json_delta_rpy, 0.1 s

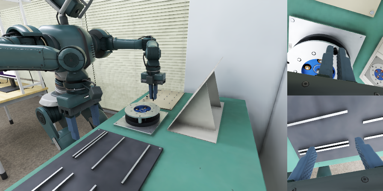R 432 -302 113, -1 1 -100, 1 -100 -1, 71. L 483 78 88, -1 0 -100, 100 3 -1, 9. Base. Camera 780 -574 363, -44 82 -35, 89 46 -3

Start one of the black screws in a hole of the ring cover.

{"left": {"position": {"x": 5.8, "y": -5.1, "z": -0.4}, "rotation": {"roll": -0.1, "pitch": 0.2, "yaw": 3.6}, "grip": 0.00}}
